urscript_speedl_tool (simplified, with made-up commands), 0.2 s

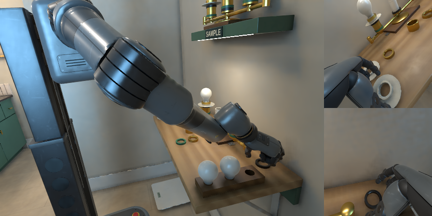R 310 388 523, 14 91 38, 89 5 -45, 46, tips 17 3 123, 27 89 124, 6 44 75, -13 40 67. L -27 387 1042, 0 100 -1, -100 0 6, 47, tips 17 -3 123, 27 -90 125, 6 -44 75, -13 -40 66. Base. Camera 421, -3 33 94, 100 9 0

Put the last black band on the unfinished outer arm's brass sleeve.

right: speedl(in_tool([-0.014, 0.008, 0.064, 0.00, 0.00, 0.00]), a=5)
right: rq_move(146)
right: set_thumb([-0.001, 0.020, -0.030])
right: set_index([0.002, -0.024, -0.035])
right: set_middle([0.000, 0.000, 0.000])
right: set_ring([0.000, 0.000, 0.000])
left: speedl(in_tool([0.000, 0.000, 0.000, 0.00, 0.00, 0.00]), a=5)
left: rq_move(131)
left: set_thumb([0.000, 0.000, 0.000])
left: set_index([0.000, 0.000, 0.000])
left: set_middle([0.000, 0.000, 0.000])
left: set_ring([0.000, 0.000, 0.000])
set_base([0.000, 0.000, 0.00])
